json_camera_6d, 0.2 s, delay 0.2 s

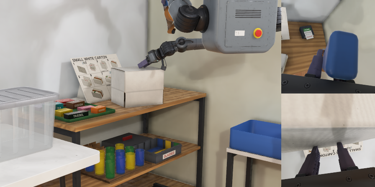R 11 -172 2626, -73 42 55, -54 14 -83, 41. L 156 -579 2712, -4 59 81, 82 -44 36, 26. Base. Camera 551, 1 -98 -19
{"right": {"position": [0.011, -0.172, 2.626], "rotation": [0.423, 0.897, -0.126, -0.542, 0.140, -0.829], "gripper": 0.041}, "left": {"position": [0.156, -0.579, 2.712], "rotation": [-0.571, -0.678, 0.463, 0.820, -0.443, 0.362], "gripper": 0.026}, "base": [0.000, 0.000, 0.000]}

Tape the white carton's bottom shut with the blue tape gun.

{"right": {"position": [0.012, -0.157, 2.629], "rotation": [0.435, 0.892, -0.127, -0.540, 0.145, -0.829], "gripper": 0.041}, "left": {"position": [0.157, -0.581, 2.711], "rotation": [-0.574, -0.676, 0.461, 0.818, -0.449, 0.359], "gripper": 0.000}, "base": [0.000, 0.000, 0.000]}
